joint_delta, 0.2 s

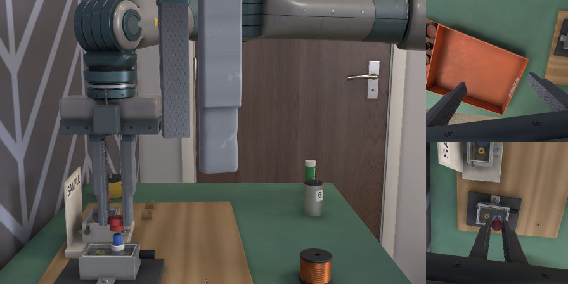R joints 93 20 -99 69 -85 84 155, 736 -130 108, 0 -1 -100, -96 28 0, 21. L joints 103 28 -89 78 99 -99 50, 697 176 268, 0 0 -100, 0 -100 0, 128. Torso joints 673. Base. Camera 790 563 338, -27 -95 -18, -96 27 0

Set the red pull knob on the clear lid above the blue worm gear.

R500501500501500500500495 B500500500
